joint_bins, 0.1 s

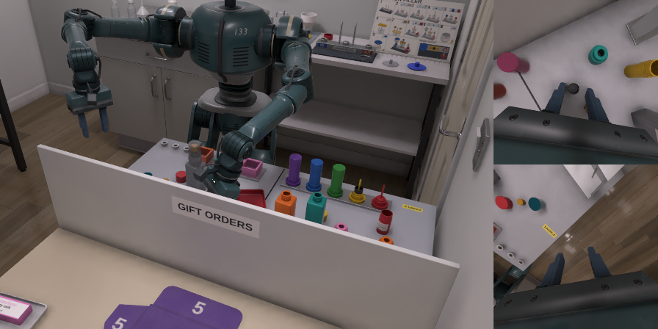R joints 108 41 -106 79 -76 89 -15, 540 -258 171, 0 0 -100, 78 -63 0, 45. L joints 88 14 -103 39 -70 60 -29, 682 120 50, 24 -29 -93, -76 -65 0, 38. Torso joints 397. Base. Camera 1509 394 795, -81 -18 -56, -23 97 3

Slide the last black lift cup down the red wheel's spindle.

128 128 128 128 128 128 128 104 126 127 128 126 128 127 127 88 128 128 128 128
